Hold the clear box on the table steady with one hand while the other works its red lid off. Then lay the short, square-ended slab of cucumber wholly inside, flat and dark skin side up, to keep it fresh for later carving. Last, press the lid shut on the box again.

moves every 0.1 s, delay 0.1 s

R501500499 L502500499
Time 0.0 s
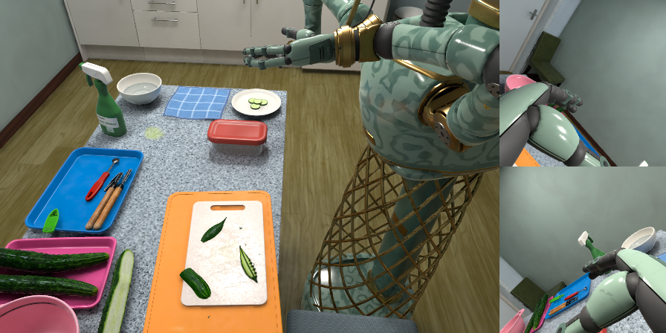C542 R516627503463504407407500537081t513490603i518589604m503590605e552577522 L514572409429515568568490573081t513510603i518411604m503411605e583553349

Lt500501500i500498500
Lt500507497i500492496m500495498
L501500499t500513493i500486493m500489494
Lt499517489i500482487m500482488
Lt499514489i500485489m500487490
Lt499509492i500491492m500491493
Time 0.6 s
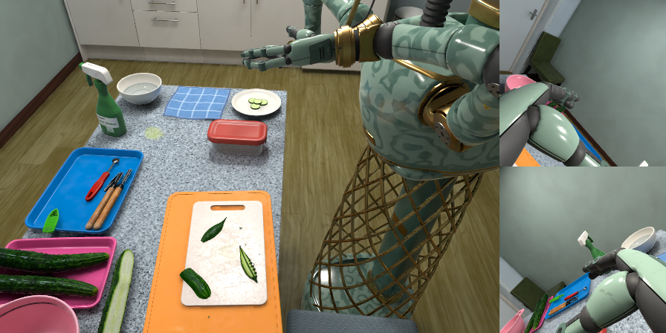C542 R516627503463504407407500537081t513490603i518589604m503590605e552577522 L514572409429516568568490573081t512525595i518397597m503397597e583553349

Li500495495m500494495
Lt501502498
hold
Rt500499500i500502500 Lt501501499
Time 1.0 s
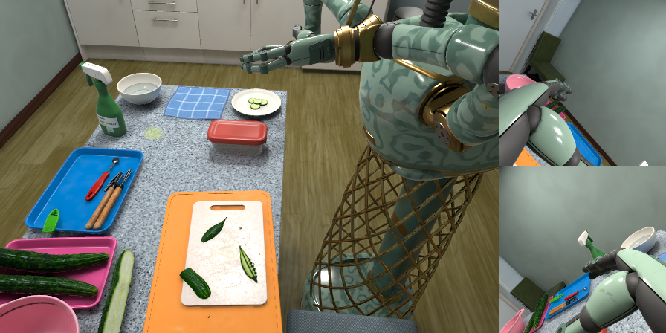C542 R516627503463504407407500537081t513490603i518589604m503590605e552577522 L514572409429516568568490573081t512531590i518390590m503389591e583553349

Rt500493497i500508496m500505498
Rt499487492i500515491m500512493
Rt500483489i500518488m500514491
Rt499486489i500516488m500513490
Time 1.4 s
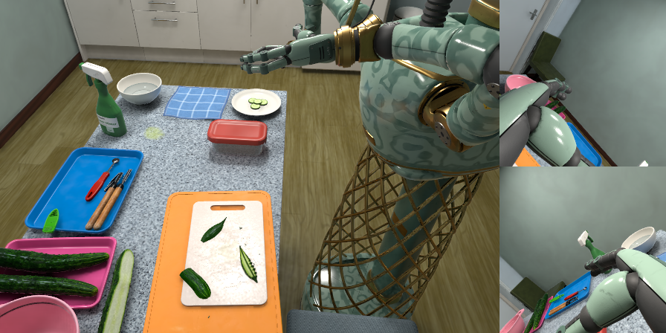C542 R516627503463504407407500537081t512478597i518600599m503599600e552577522 L514572409429516568568490573081t513531589i518390589m503389591e583553349

Rt499491492i500508493m500511491
Ri500505494
Rt501498498
Ri500500499m500500501 Lt500499501i500501501m500501501
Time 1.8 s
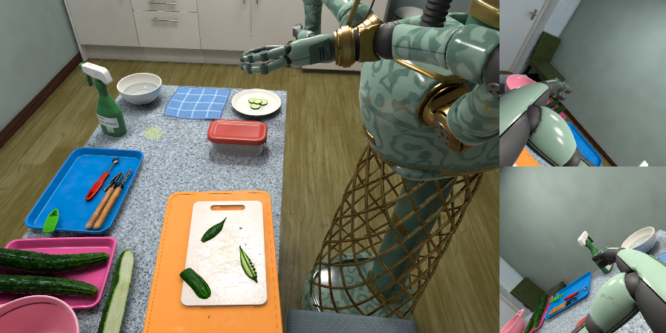C542 R516627503463504407407500537081t511469589i518609591m503610591e552577522 L514572409429516568568490573081t513531589i518390589m503389591e583553349

R502499499501500501500t501502502i500498501m501500500 L501501500501500500500t500495504i500505504m500505504
R502500498502499502500t501507505i500493505m500497502 L501503501503499499500
R501501497505498503500t500502503i500497503m500496503 L501506503505499497500t500496504i500504504m500504504
R501501496507496503500t500505503i500497502m500497502 L500509505507499496500t500499501i500501501m500501500
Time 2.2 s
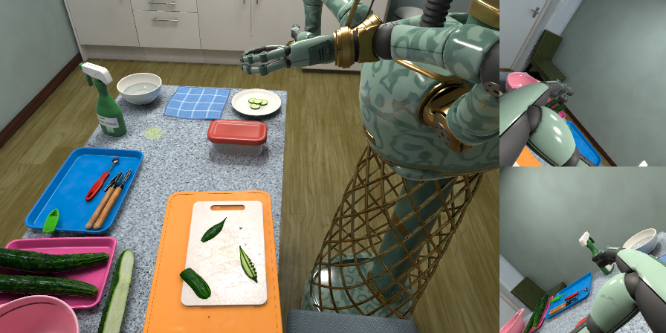C542 R516628503464505407407498536081t513472592i518605593m504609592e552577522 L514572410428514568567487573081t513527592i518394593m503393594e582553349

R501502494510495505500t500514508i500491504m500493503 L499513506510498494500t500490506i500507504m500504501
R501503493512494507500t500501500i500498501m500499500 L499516508513497492500t500499500i500502501m500501500
R502503492514493508500t500506504i500495503m500497502 L499518510515496492500t500495503i500507503m500504502
R502503492515493508500t500492496i500506497m500503500 L499519511515496491500t500504498i500497499m500499501
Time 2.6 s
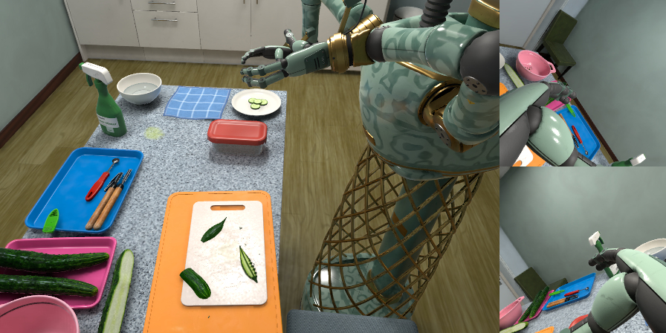C542 R516629500470517406405485527081t513479596i518600596m504604595e551577522 L513578413427510568562468572081t513523596i518398596m503396595e578553352

R501504492515493508500t500494497 L499520511516496491500t500499501i500501501m500500501
R502504491515492508500m500502499 L499521511516497491500t500504498i500496498m500498500
R502504491515492508500 L500521511516497491500m500499499
R501504491515492509500 L501520511516496491500
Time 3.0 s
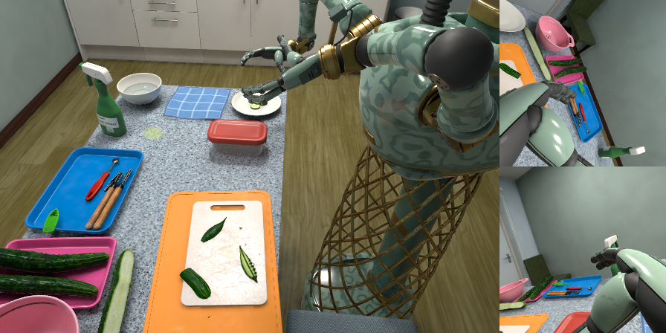C542 R516632497478538410406467509081t513473594i518605594m504606595e550575520 L511588419424504565551441563081t513525595i518397595m503395596e568555358

R501504492514493509500 L501520511515496492500
R502504492514493508500 L501521511515496492500
R502504492514492508500e499495497 L501521511516496491500
R502504492515492508500e500495497 L502521511516496491500
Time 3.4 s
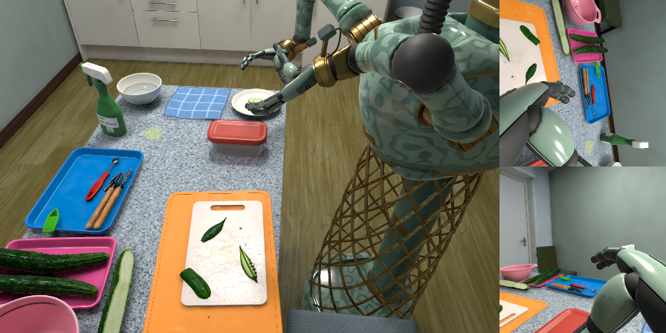C542 R516634494482552416410457493081t513473593i518605593m504606595e549574519 L511596424420500561540424552081t513526594i518396594m503395595e562558362

R502504491515492509500 L503520512516496491500
R502505491514492508500 L503520511515495491500
R501505492514492508500 L503520511515495492500
R501505493514492508500 L503521512516495492500
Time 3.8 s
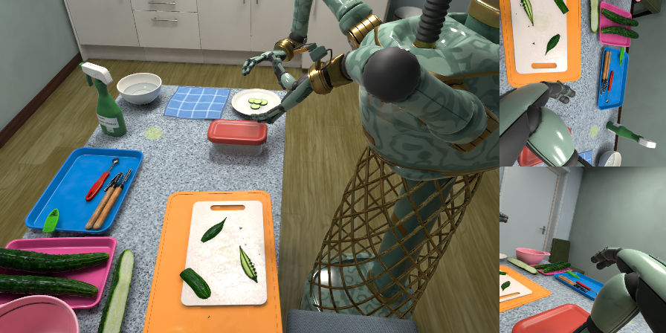C542 R517637491484567427418450472081t513473593i518605593m504606595e548571517 L511605429416497554525410534081t513526594i518396594m503395595e554564366

R502506493514491509500 L504520512516495491500
R502506492514491509500 L504520512515496491500
R502505492514492508500 L505520512515495491500
R502505492514492508500 L505519512515495491500
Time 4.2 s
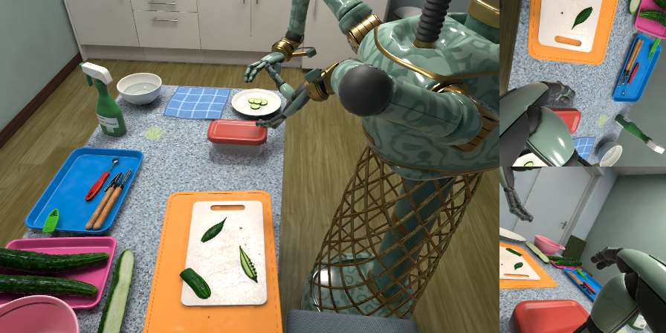C542 R517640488483579441430448451081t513473593i518605593m504606595e547568514 L512614434412496547511401513081t513526594i518396594m503395595e548572370

R502506492514491508500 L505519512515495492500
R502506493514491508500 L505519512515495492500
R502504495510494506500 L505514509511496493500
R501502497504497503500 L503506503505498497500
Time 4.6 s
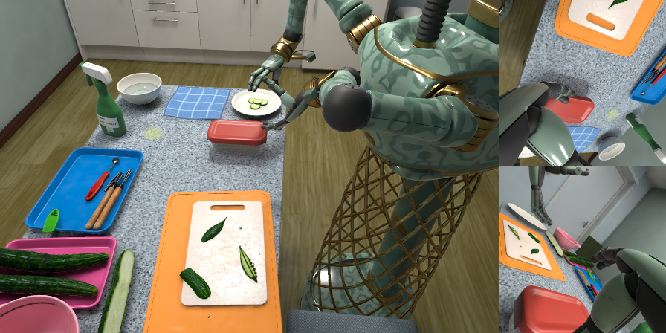C542 R517643486479588457444453432081t513473593i518605593m504606595e545565510 L514622440408499538497401490081t513526594i518396594m503395595e543583374

R502500499501499501500 L502501500
hold
hold
hold
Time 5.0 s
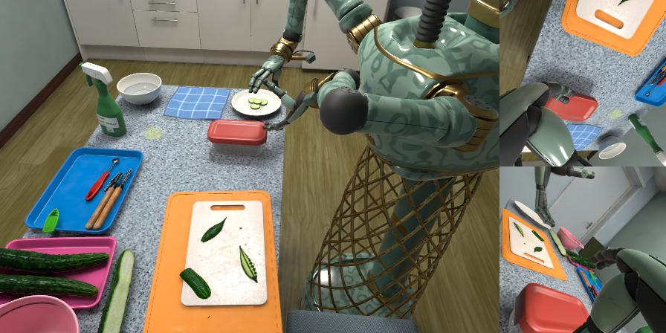C542 R517643486479588457445453431081t513473593i518605593m504606595e545565510 L514623440407499538497401489081t513526594i518396594m503395595e543584374

hold
R502499498 L502500498
hold
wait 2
R501503497506496504500 L503508505507498496500
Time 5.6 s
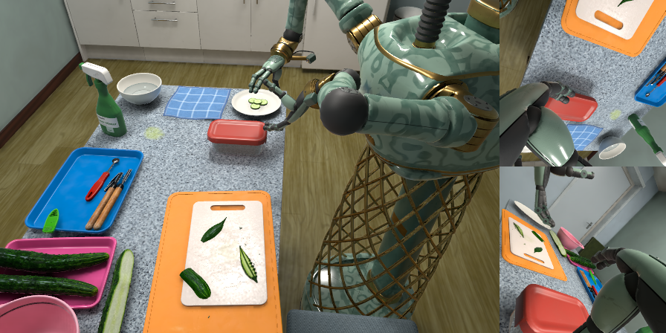C542 R517643486479588457445453431081t513473593i518605593m504606595e545565510 L514623440407499538497401489081t513526594i518396594m503395595e543584374

R501507495512493507500e500498498 L505516511513495492500
R501507494514491508500 L506519513515494491500
R501506494514491509500 L507518513515494491500
R502506493513491509500 L507518512515494491500
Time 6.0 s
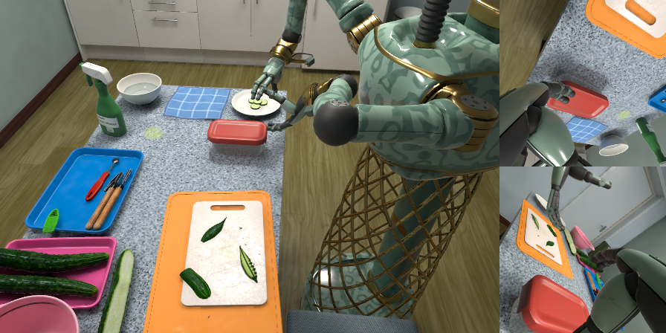C542 R517646484474592470457461418081t513473593i518605593m504606595e545563509 L515629444405503531488405471081t513526594i518396594m503395595e542591376

R502506493513491508500 L507518512515494491500
R502507494514491508500 L507518512515494491500
R502507494514491508500 L508518513515494491500
R502506494513491508500 L508518513515494491500
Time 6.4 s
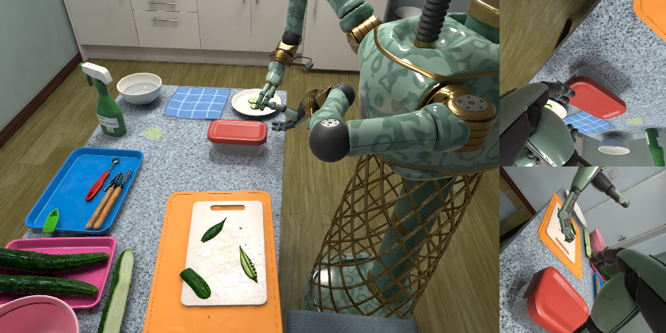C542 R517650482464592486475477406081t513473593i518605593m504606595e545561506 L518638451403511522479418446081t513526594i518396594m503395595e542605380

R502506495512491507500 L508517512514493491500
R502505496511492506500 L508517512514493491500
R502504496509494505500 L508517513514493491500
R502503497506496504500 L508517513515494491500
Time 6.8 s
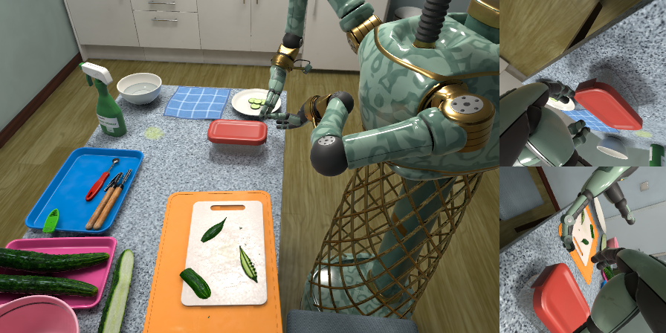C542 R517652481457590496487489401081t513473593i518605593m504606595e544560504 L520645455403519516476433430081t513526594i518396594m503395595e543613382

R502502498504497503500 L509516512515494491500
L509516512514493491500
L508516512514493491500e517530506
L508516512514493491500e522533505
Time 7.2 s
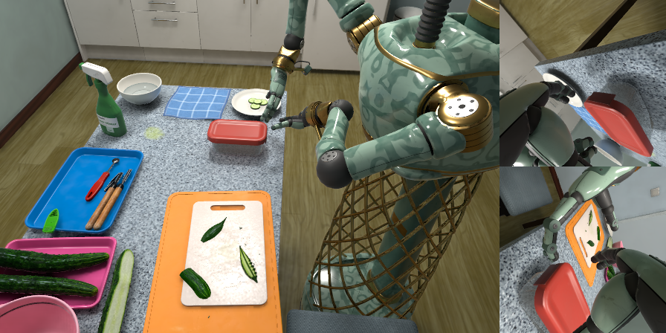C542 R517652481454589499491494401081t513473593i518605593m504606595e544560504 L524653461405529511476453415081t513526594i518396594m503395595e548624385

L509516512514493491500e525532506
L509515512514494491500e526528507
L508514510513494492500e526524507
L506512508511494493500e525520507
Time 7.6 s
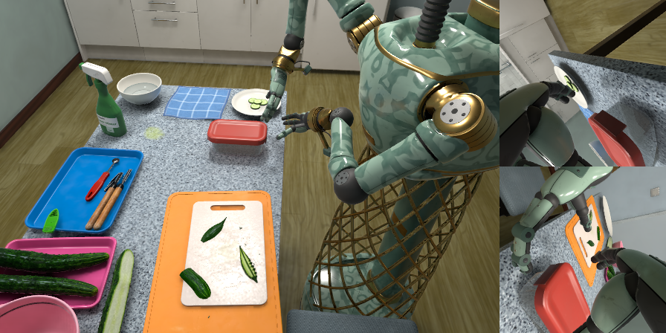C542 R517652481454589499491494401081t513473593i518605593m504606595e544560504 L527661467409541508481478404081t513526594i518396594m503395595e561640388

L506510507509496494500e522516507
L505507505507497496500e516511505
L503504502504498498500e511506504
L502502501502499499500
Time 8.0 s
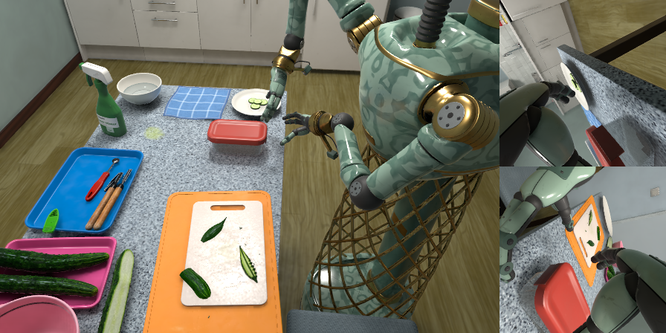C542 R517652481454589499491494401081t513473593i518605593m504606595e544560504 L529664470412546508485489402081t513526594i518396594m503395595e569646390

hold
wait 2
L501499499
Le490495499
Le485491499
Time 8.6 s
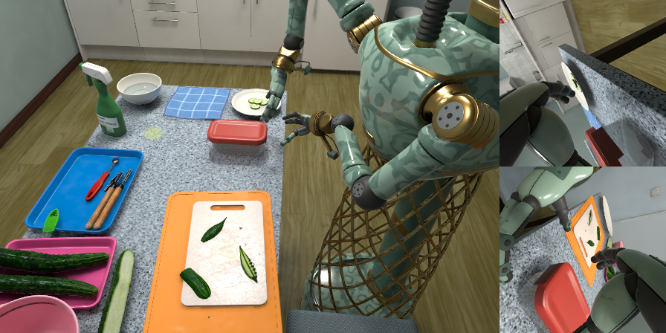C542 R517652481454589499491494401081t513473593i518605593m504606595e544560504 L529664470412547508486490402081t513526594i518396594m503395595e570646390

L499502499t500495504i500505504m500508506
L496505499t500495503m500510507
L491509500500500502500i500505504m500505504
L486514501501501503500t500498501i500506504m500504503
